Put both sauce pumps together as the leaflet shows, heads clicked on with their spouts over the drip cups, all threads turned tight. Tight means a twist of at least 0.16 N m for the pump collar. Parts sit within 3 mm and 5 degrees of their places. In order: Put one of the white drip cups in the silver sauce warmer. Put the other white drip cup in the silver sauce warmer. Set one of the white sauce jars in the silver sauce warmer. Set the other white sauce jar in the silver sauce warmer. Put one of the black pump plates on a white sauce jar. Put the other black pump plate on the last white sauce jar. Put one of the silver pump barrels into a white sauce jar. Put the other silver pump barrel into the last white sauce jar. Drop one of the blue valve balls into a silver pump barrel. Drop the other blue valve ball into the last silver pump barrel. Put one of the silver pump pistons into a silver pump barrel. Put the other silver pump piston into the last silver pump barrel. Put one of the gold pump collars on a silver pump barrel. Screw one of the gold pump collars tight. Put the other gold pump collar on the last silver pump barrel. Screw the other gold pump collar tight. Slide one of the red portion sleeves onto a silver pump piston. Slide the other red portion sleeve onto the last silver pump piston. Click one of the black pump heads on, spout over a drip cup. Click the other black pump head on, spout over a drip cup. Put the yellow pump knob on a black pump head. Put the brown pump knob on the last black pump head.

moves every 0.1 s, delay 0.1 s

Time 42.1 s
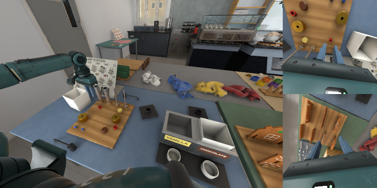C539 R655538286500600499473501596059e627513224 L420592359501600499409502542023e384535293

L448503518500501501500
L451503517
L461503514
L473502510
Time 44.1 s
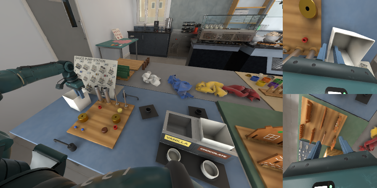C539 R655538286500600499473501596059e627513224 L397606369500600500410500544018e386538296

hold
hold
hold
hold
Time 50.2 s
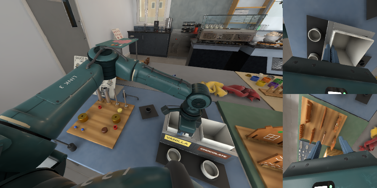C539 R655537286500600499473501596059e627513224 L542601301501600502535498594002e470528320

L500500500
hold
L500500500500500500515
hold
hold
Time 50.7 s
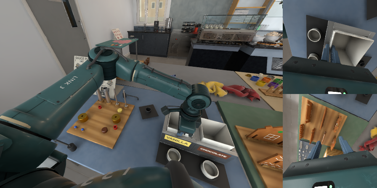C539 R655537286500600499473501596059e627513224 L542601301501600502535498594011e471528320

hold
hold
hold
R492497508501500499500 L500489500
R483495516501499499500 L497479500
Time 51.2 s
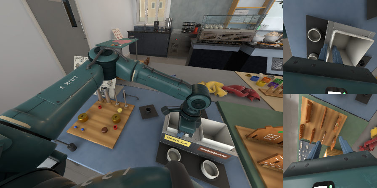C539 R654537286500600499473501596059e627513224 L542601301501600502535498594017e471528320

R472493526501498498500 L481477504
R464494532501497498500 L464482508e463485506
R457499534501497498500 L453486510e453487506
R455504532502497498500 L449489510e448490504
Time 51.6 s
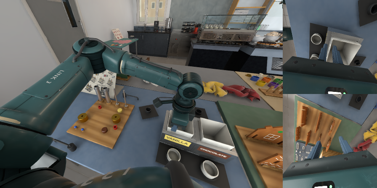C539 R642535298503600501470500595059e624510230 L532592303502600502535498594017e462523321

R455509529502497498500 L448489510499500501500
R454512527502497498500 L447488511
R455514527501497498500e491496518 L447487511
R454515527501497498500e488493520 L448487510
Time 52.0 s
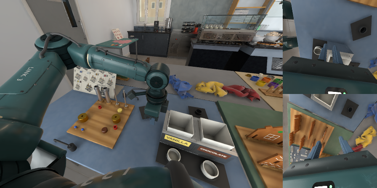C539 R622539311507600504466499594059e621508237 L509587308501600501535498594017e438520321

R456519526502497498500 L448487510
R458523527502497497500 L448486511499500501500
R463528527502497497500 L447486511e447505475
R467534527501497497500 L447486511e449506471
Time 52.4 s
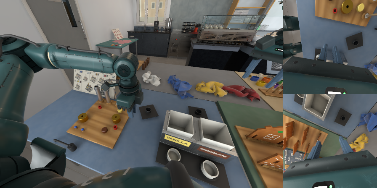C539 R603548322511599506461499592059e616507247 L487581312501600501535499594017e414521315

R474540526501497498500 L447486510499500501500e452509468
R481544526502497498500 L448486511e458511467
R489548524502497497500 L448486511
R494550521502497497500 L447486511
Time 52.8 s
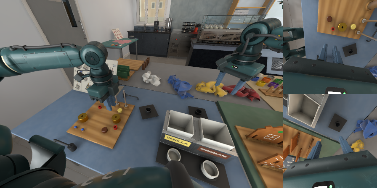C539 R593565334514599508457499590059e611511258 L465575317501600500535500594017e393524301

R499552519502497497500 L448486511499500501500
R502552518501497498500 L451487510
R503552518501497498500 L461489508
R503552518502497497500e490523516 L472493506
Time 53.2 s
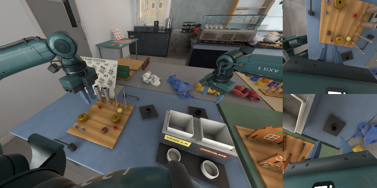C539 R593591343518598510453500588059e607524268 L442569321502600499535500594017e379533285

R503552518502497497500 L485496503
R503548517501497497500 L495499501500499501500
R502538513501498498500 L500500501
R502527509
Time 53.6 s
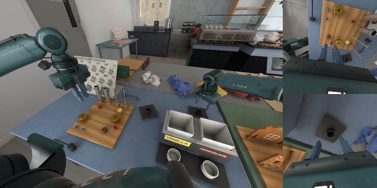C539 R594609349522597512450501586059e603532273 L438567322501600499535500594017e377534283

R501513505501499499500
hold
hold
hold
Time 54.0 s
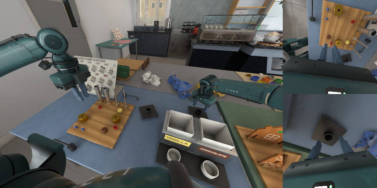C539 R594614351523597513449500586059e600537275 L438568322500600499535500594017e378534283

hold
R504508500
R507517500
R507523500
R506522501
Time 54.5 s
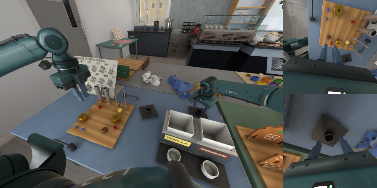C539 R596619351522597513449500586059e600540276 L438568322500600499535501594017e378534283

R505518502
R503513502
R501507501
hold
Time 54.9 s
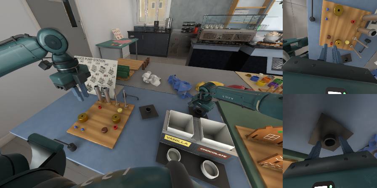C539 R598625351522597513449500586059e599544276 L438568322500600499535501594017e378534283

hold
R500500500500500500460
R500500500500501500460
R500500500500501500460
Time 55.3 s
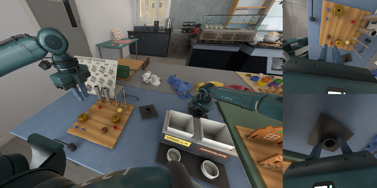C539 R598626351523597513449500586045e599544277 L438568322500600499535501594017e378534283

R500500500500500500460
R500500500500500500490
R500500500500500500490
R500500500500500500490
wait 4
R500490500
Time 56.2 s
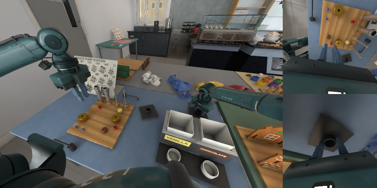C539 R598626351523597513449500586040e599544277 L438568322500600499535501594017e378534283

R500479498
R498465494
R497456489499501500500
R496451485499502500500
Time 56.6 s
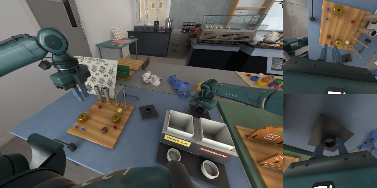C539 R598618350523596513449500586040e601539275 L438568322500600499535501594017e378534283

R496452482500503500500e512467486
R494455477500503500500
R493460470499503500500
R490469462499503500500
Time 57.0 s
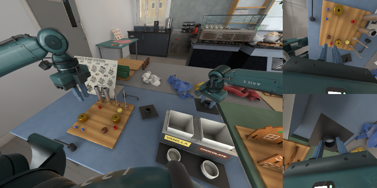C539 R595595341523596512453500588040e609523265 L438568322501600499535501594017e378534283

R488479456
R487489452499502500500
R487495450499503500500
R487498450499503500500e515493473
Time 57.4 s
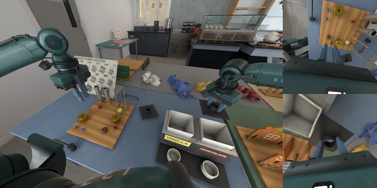C539 R590588325524596512455500589040e615518256 L438568322501600499535501594017e378534283

R488499453500502500500e513495475
R490499463499502500500e509496482
R493500474e506498488
R496501487e503499494
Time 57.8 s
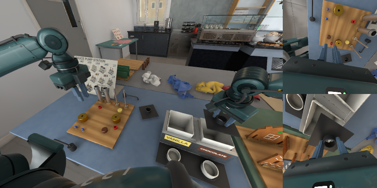C539 R585586306524596511458500591040e620516246 L438568322501600499535500594017e378534283

hold
hold
R500500500
R499500499
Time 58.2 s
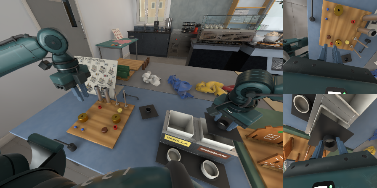C539 R584587303524597510458501591040e621516245 L438568322500600499535501594017e378534283

R495503498
R491506497500500501500
R492507498
R496507499
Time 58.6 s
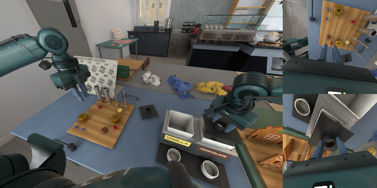C539 R582588302523597510459501591040e621516246 L438568322500600499535501594017e378534283

R499507499
R500507500
R500506500
R500506500
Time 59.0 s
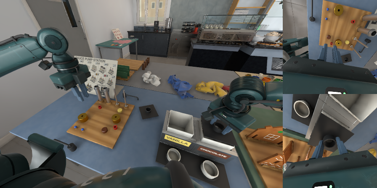C539 R581591302523597510459501591040e621517247 L438568322500600499535500594017e378534283

R499507499
R499507499
hold
hold
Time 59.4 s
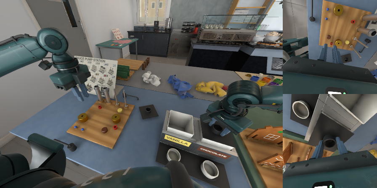C539 R581594301523597510458500591040e621518248 L438568322500600499535501594017e378534283

hold
R500500500500500500511
hold
hold
hold
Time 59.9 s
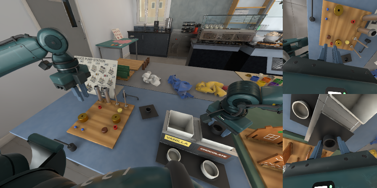C539 R581594301523597511458500591051e621518248 L438568322500600499535501594017e378534283

hold
hold
R500489500
R501477502499499501500
R508475514497498506500
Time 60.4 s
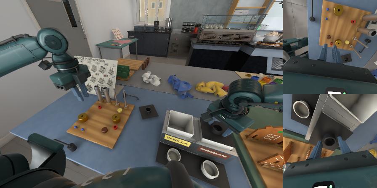C539 R581589302523597510458500591051e621517246 L438568322500600499535501594017e378534283

R517480528494497510508
R522487536493496513500e498503506
R522492537494496512500
R517496530496497509500
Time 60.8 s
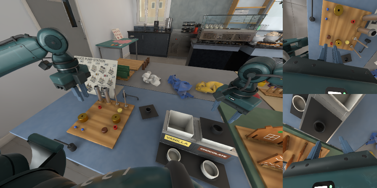C539 R588583313508600503454501589059e621517247 L438568322500600499535500594017e378534283

R511498520497497506500
R506499510499498503500
hold
hold
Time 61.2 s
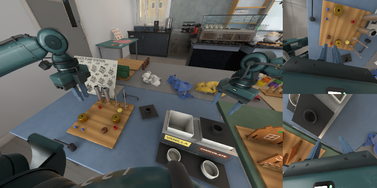C539 R593582321500600499451501587059e619520252 L438568322500600499535500594017e378534283

hold
hold
B500502500
B500505500
B500508500
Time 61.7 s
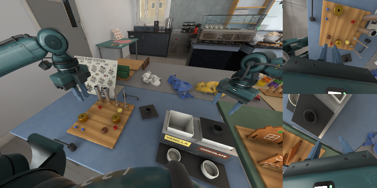C539 R593583321500600500451500587059e618520252 L438568322500600499535501594017e377534283

B500511500
B500515500
B500518500
B500521500
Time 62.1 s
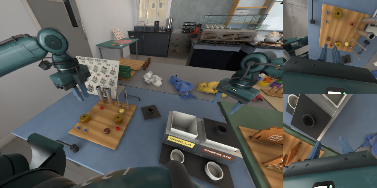C539 R593583321500600500451500587059e618520252 L438568322500600499535501594017e376534283

B500523500
B500526500
B500529499
B500531499
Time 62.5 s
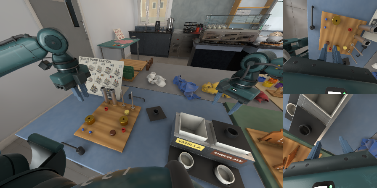C539 R593583321500600500451500587059e617520252 L438568322500600499535501594017e376534284

B500532500
B500534500
B500536500
B501538500
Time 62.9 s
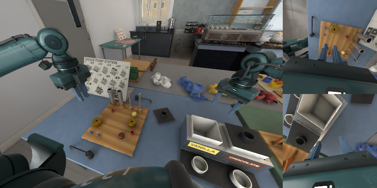C539 R593583321500600500451500587059e617520252 L438568322500600499535501594017e376534284

B501538500
B500539500
B500540500
B500540499
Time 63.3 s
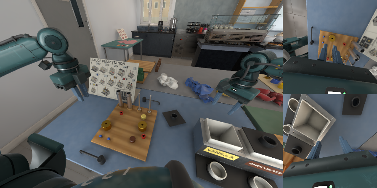C539 R593583321500600499451500587059e619520251 L438568322500600499535501594017e377534283

B500540499
B500539500
B500538500
B500537500
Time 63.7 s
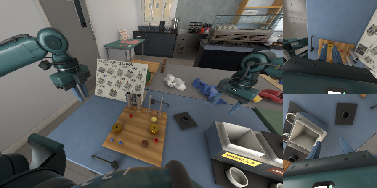C539 R593582321500600500451500587059e619520252 L438568322501600499535500594017e378534283

B501536500
B501534500
B500532500
B500530500
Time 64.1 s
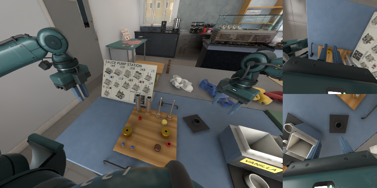C539 R593582321500600500451501587059e619520251 L438568322501600499535501594017e378534283

B500528499
B500526499
B500524500
B500521500
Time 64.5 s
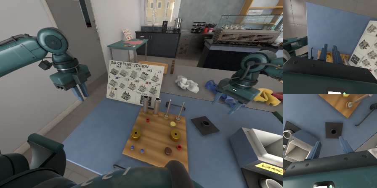C539 R593582321500600500451501587059e618520252 L438568322501600499535501594017e376534283

B500517500
B500514500
B500511500
B500508500
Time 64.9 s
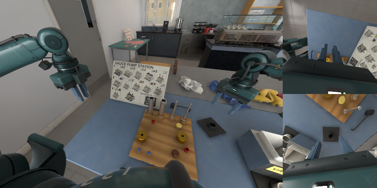C539 R593582321500600500451501587059e619520252 L438568322501600499535501594017e378534283

B500504500
hold
hold
R507496502
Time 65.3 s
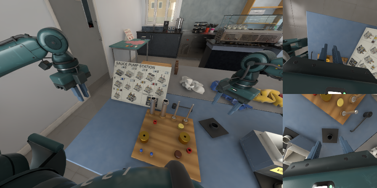C539 R593582321500600500451500587059e619520252 L438568322501600499535500594017e378534283

R513495504
R515513505
R515535505
R516547505
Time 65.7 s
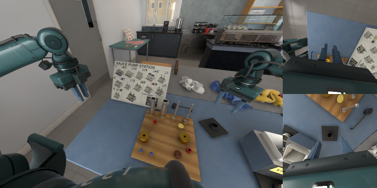C539 R597583322500600500451500587059e619521252 L438568322501600499535500594017e378534283

R515548505
R514547505
R513545504e498518508
R511535503
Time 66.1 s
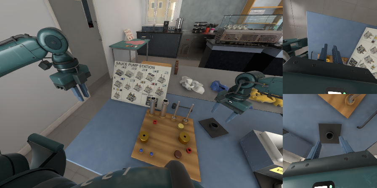C539 R603604324500600499451501587059e620531254 L438568322500600499535500594017e378534283

R507523502
R503511502
R501504501500499500500
hold
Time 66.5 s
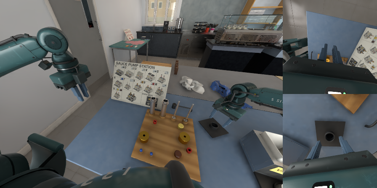C539 R607615325500600499451501587059e619535256 L438568322500600499535500594017e378534283

hold
R500508499
R501517499
R501522499
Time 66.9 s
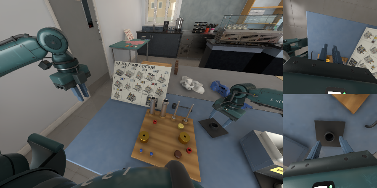C539 R607617325500600499450501587059e619537257 L438568322501600499535500594017e378534283

R500522500
R500518500
R501513500
R500506500501500500500
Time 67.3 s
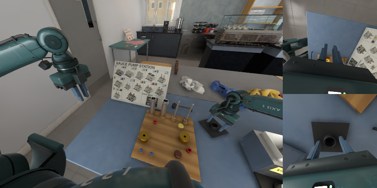C539 R607625325500600499450501587059e618541258 L438568322500600499535501594017e378534283

hold
hold
R500500500500500500460
R500500500500500500460
